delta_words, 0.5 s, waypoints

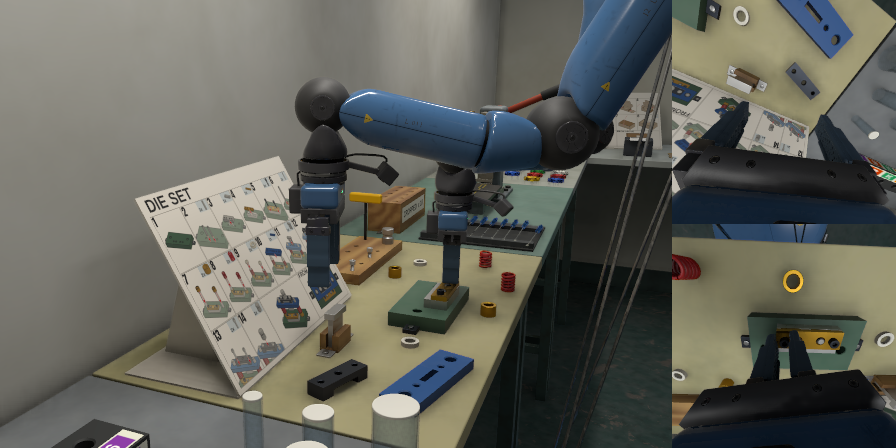R 208 386 1150, 0 100 0, -19 0 -98, 18. L -17 288 895, 0 100 0, -12 0 -99, 94. Base. Camera 450, 0 25 97, 100 0 0

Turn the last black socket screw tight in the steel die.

R right 0 ccw 67 L right 0 B500500500
